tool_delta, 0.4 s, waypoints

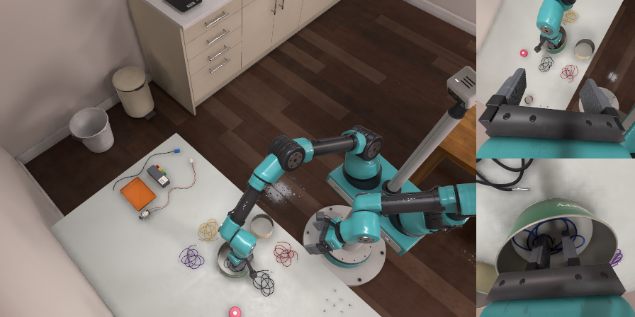R -2 1496 390, -14 98 -10, -76 -17 -63, 23. L 259 1161 382, -67 73 9, 41 27 87, 94. Camera 1525, 0 86 51, 100 0 0

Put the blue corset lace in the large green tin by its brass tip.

R500503478
